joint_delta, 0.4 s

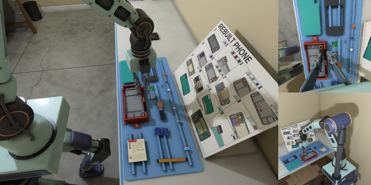R joints -48 21 -26 115 13 47 93, 414 186 58, 1 0 -100, 98 21 1, 19. Torso joints 306. Camera 369 -263 578, 4 63 -78, 99 -11 -3

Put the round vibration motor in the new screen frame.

R626533564426481537151500
